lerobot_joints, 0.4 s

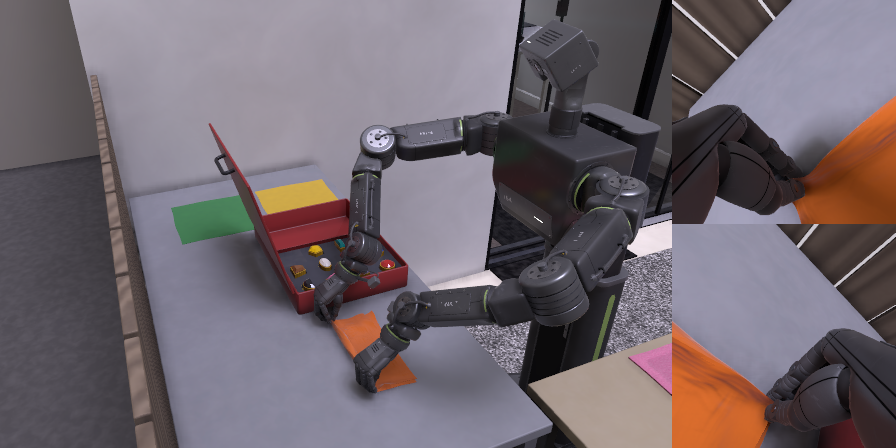R joints 87 25 -122 87 42 -49 92, 592 -99 24, 1 0 -100, 100 0 1, 0, tips 11 31 106, 17 41 105, 4 44 106, -11 38 102, -23 40 92. L joints 84 31 -117 89 40 -49 87, 592 131 24, 1 0 -100, -100 0 -1, 0, tips 12 -29 104, 17 -39 104, 4 -38 105, -11 -38 102, -23 -40 92. Torso joints 727. Base. Camera 978 946 951, -31 -80 -51, -93 37 -2
{"right_j1.pos": 87.4, "right_j2.pos": 24.8, "right_j3.pos": -121.8, "right_j4.pos": 87.5, "right_j5.pos": 42.5, "right_j6.pos": -49.0, "right_j7.pos": 92.4, "right_grip.pos": 0, "right_thumb_x.pos": 11.1, "right_thumb_y.pos": 30.5, "right_thumb_z.pos": 105.6, "right_index_x.pos": 17.1, "right_index_y.pos": 41.1, "right_index_z.pos": 105.1, "right_middle_x.pos": 3.7, "right_middle_y.pos": 44.0, "right_middle_z.pos": 106.0, "right_ring_x.pos": -10.7, "right_ring_y.pos": 38.3, "right_ring_z.pos": 102.2, "right_little_x.pos": -23.2, "right_little_y.pos": 39.8, "right_little_z.pos": 91.6, "left_j1.pos": 84.2, "left_j2.pos": 31.5, "left_j3.pos": -116.7, "left_j4.pos": 89.3, "left_j5.pos": 40.3, "left_j6.pos": -49.1, "left_j7.pos": 87.1, "left_grip.pos": 0, "left_thumb_x.pos": 12.3, "left_thumb_y.pos": -28.9, "left_thumb_z.pos": 104.4, "left_index_x.pos": 17.2, "left_index_y.pos": -39.1, "left_index_z.pos": 104.4, "left_middle_x.pos": 3.6, "left_middle_y.pos": -38.0, "left_middle_z.pos": 104.9, "left_ring_x.pos": -10.6, "left_ring_y.pos": -38.2, "left_ring_z.pos": 102.4, "left_little_x.pos": -23.2, "left_little_y.pos": -39.9, "left_little_z.pos": 91.5, "t1.pos": 726.8, "forward.pos": 0.0, "left.pos": 0.0, "turn_left.pos": 0.0}

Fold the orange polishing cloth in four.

{"right_j1.pos": 86.7, "right_j2.pos": 23.8, "right_j3.pos": -121.9, "right_j4.pos": 84.9, "right_j5.pos": 43.0, "right_j6.pos": -47.7, "right_j7.pos": 91.6, "right_grip.pos": 0, "right_thumb_x.pos": 13.6, "right_thumb_y.pos": 42.0, "right_thumb_z.pos": 101.6, "right_index_x.pos": 16.8, "right_index_y.pos": 36.8, "right_index_z.pos": 103.2, "right_middle_x.pos": 3.7, "right_middle_y.pos": 41.5, "right_middle_z.pos": 104.5, "right_ring_x.pos": -11.2, "right_ring_y.pos": 41.3, "right_ring_z.pos": 102.7, "right_little_x.pos": -24.2, "right_little_y.pos": 42.3, "right_little_z.pos": 92.1, "left_j1.pos": 83.5, "left_j2.pos": 30.5, "left_j3.pos": -116.7, "left_j4.pos": 86.9, "left_j5.pos": 40.7, "left_j6.pos": -48.0, "left_j7.pos": 86.3, "left_grip.pos": 0, "left_thumb_x.pos": 13.4, "left_thumb_y.pos": -37.8, "left_thumb_z.pos": 101.5, "left_index_x.pos": 17.0, "left_index_y.pos": -37.3, "left_index_z.pos": 103.4, "left_middle_x.pos": 3.6, "left_middle_y.pos": -39.1, "left_middle_z.pos": 104.4, "left_ring_x.pos": -11.1, "left_ring_y.pos": -41.2, "left_ring_z.pos": 102.9, "left_little_x.pos": -24.2, "left_little_y.pos": -42.4, "left_little_z.pos": 92.0, "t1.pos": 727.2, "forward.pos": -0.1, "left.pos": 0.0, "turn_left.pos": 0.0}
